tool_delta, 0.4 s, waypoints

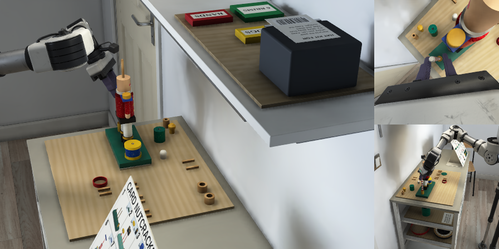R -229 865 1810, 48 87 -10, -21 0 -98, 30. Base. Camera 1044, 0 48 88, 100 1 0

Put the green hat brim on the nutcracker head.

R487507482 B500500500
